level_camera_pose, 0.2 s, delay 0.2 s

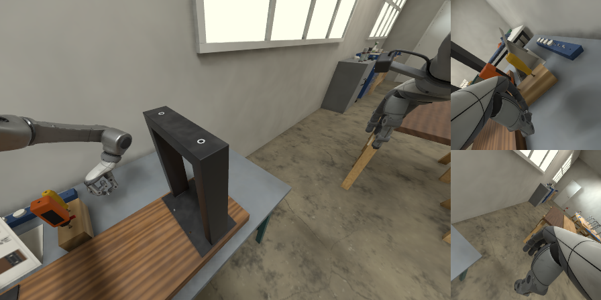R 369 196 316, 0 100 0, 60 0 80, 62, tips 12 12 134, 25 90 135, 6 90 135, -11 91 131. L -488 520 385, 9 98 -19, 71 7 70, 0, tips 18 -39 123, 19 -61 124, 7 -48 70, -11 -45 62. Base. Head -2 37. Camera 1290, 0 61 79, 100 0 0
R592549329500600500560500580062t500500500i500500500m500500500r500500500 L378630346509598481571507570000t500500500i500500500m500500500r500500500 B500500500 E500500

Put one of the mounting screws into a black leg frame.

L392631342515598485546507588000t500496499i501505498r500501500
